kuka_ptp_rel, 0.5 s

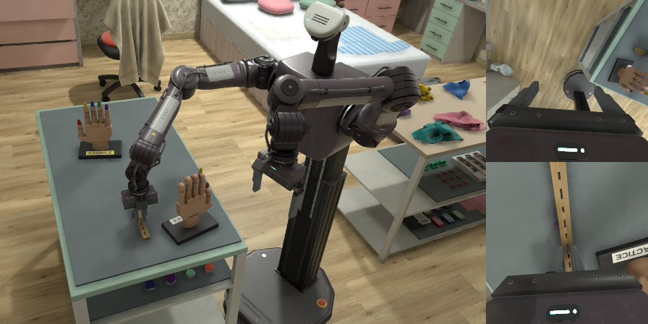R joints 91 23 -125 58 -61 18 60, 604 -237 886, 0 0 -100, -94 35 0, 14. L joints 147 24 -140 81 -84 52 126, 527 245 1266, 0 0 -100, 0 -100 0, 110. Torso joints 800. Base. Camera 1215 741 1978, -60 -54 -59, -71 69 10

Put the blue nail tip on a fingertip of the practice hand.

R: PTP_REL {A1 -0.37, A2 -0.11, A3 -0.01, A4 -0.22, A5 0.26, A6 -0.08, A7 -0.05}
R: GRIP(0.2)
